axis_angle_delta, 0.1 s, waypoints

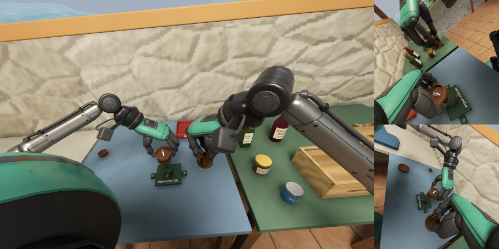R 339 166 1023, 1 0 -100, 8 100 0, 10, tips 15 31 124, 21 53 126, 4 58 125, -13 51 122, -28 52 109. L 330 317 954, 0 0 -100, -60 80 0, 48, tips 16 -17 124, 21 -81 126, 4 -81 126, -12 -74 122, -27 -76 109. Base. Camera 135 51 1301, 64 49 -60, 56 -83 -8

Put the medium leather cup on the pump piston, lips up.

right position: 0.0 0.0 0.0; rotation: -0.01 -0.11 -0.99 0.5; gripper: 0.0; thumb: -0.1 1.7 -0.5; index: -0.1 -0.5 -0.2; middle: 0.1 -1.1 -0.5; ring: 0.1 -0.3 -0.1; little: 0.0 0.1 0.0
left position: -0.1 0.0 -0.6; rotation: -0.95 -0.24 0.17 0.6; gripper: 3.4; thumb: 0.1 -1.4 -0.2; index: 0.0 0.9 -0.1; middle: 0.0 0.4 -0.1; ring: 0.0 0.0 0.0; little: 0.0 -0.1 0.0
base: 0.0 0.0 0.0
